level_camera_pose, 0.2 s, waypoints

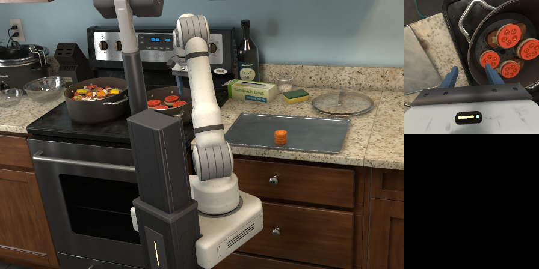R -127 784 2052, -1 100 -1, -85 0 53, 65. Base. Camera 923, -4 43 90, 100 10 0
R468696763499600499415500553065 B500500500

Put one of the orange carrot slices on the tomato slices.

R479694755500600499415500553062
